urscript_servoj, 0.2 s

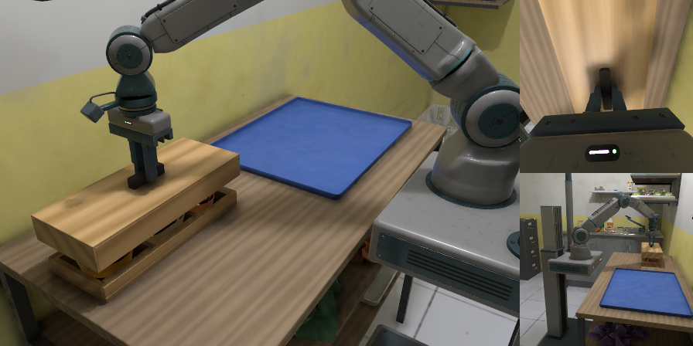R joints -27 46 19 73 -16 63 -44, 552 381 141, 0 0 -100, 100 3 0, 18. Torso joints 524. Base. Camera -45 866 540, 50 -72 -48, -82 -57 0
servoj([-0.4636, 0.8067, 0.3393, 1.2822, -0.2734, 1.0940, -0.7732])
rq_move(214)
set_torso([0.524])
set_base([0.000, 0.000, 0.0000])

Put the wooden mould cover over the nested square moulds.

servoj([-0.4633, 0.8087, 0.3408, 1.2867, -0.2758, 1.0887, -0.7790])
rq_move(255)
set_base([0.000, 0.000, -0.0002])
